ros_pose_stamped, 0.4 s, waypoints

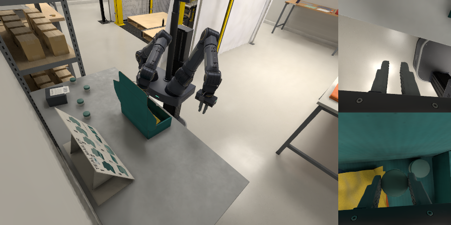R 482 133 111, 37 -7 -93, -17 -98 0, 41. L 295 493 181, 0 0 -100, 1 -100 0, 18. Base. Camera 1066 757 885, -61 -39 -69, -61 78 10
right_pose: {position: {x: 0.4823, y: 0.1332, z: 0.1113}, orientation: {x: 0.978, y: -0.086, z: 0.191, w: 0.019}}
right_gripper: {position: 0.0410}
left_pose: {position: {x: 0.2952, y: 0.4933, z: 0.1812}, orientation: {x: 1.000, y: 0.003, z: 0.000, w: 0.000}}
left_gripper: {position: 0.0176}
base: {forward: 0.0000, left: 0.0000, turn_left: 0.000}

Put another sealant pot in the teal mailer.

right_pose: {position: {x: 0.4957, y: 0.1313, z: 0.0783}, orientation: {x: 0.978, y: -0.086, z: 0.191, w: 0.019}}
right_gripper: {position: 0.0386}
left_pose: {position: {x: 0.2954, y: 0.4935, z: 0.1810}, orientation: {x: 1.000, y: 0.003, z: 0.000, w: 0.000}}
